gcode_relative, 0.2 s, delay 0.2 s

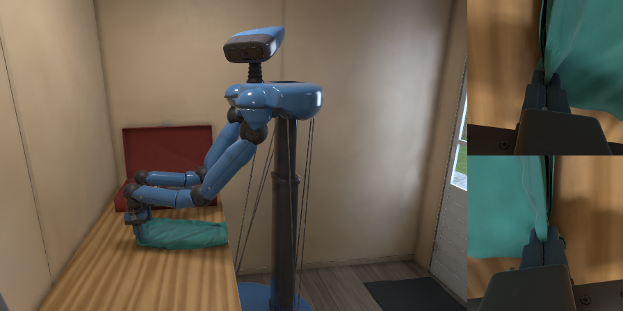R 578 -120 47, -4 0 -100, 100 -6 -4, 6. L 593 60 44, -4 0 -100, -100 7 5, 6. Base. Camera 310 1381 785, -12 -95 -27, -99 13 -2

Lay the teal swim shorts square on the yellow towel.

T1 G91 G1 X-14.4 Y0.4 Z14.9 A-0.1 B-2.6 C-0.1 S4.6
T2 G91 G1 X-14.3 Y0.5 Z15.7 A-0.2 B-2.5 C0.0 S5.7
